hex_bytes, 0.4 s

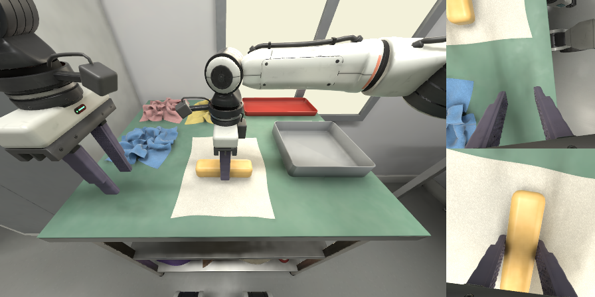R 5 334 275, 0 100 0, 1 0 100, 45. L -215 248 182, 0 100 0, 0 0 -100, 44. Base. Head 0 43. Camera 356, 0 68 73, 100 0 0

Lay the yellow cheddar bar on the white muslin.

8037F78138008008007F0800800800800800800A8C800800800800800
